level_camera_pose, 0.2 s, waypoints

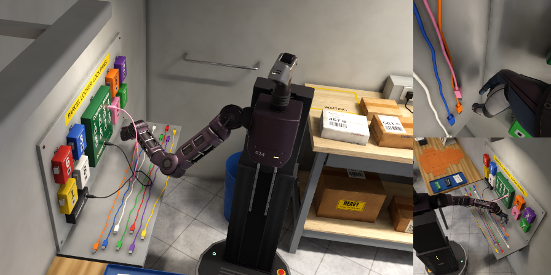R -257 1231 1639, 23 60 77, -94 34 2, 12, tips 13 22 104, 13 57 106, 5 37 62, -8 34 55, -18 33 50. Base. Camera 2152, 5 59 80, 100 -8 0
R436808660523560577406534502012t500500500i500500500m500500500r500500500l500500500 B500500500

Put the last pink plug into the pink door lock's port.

R434811660523559577406534502012i500501499m500499500r500500499l500499500
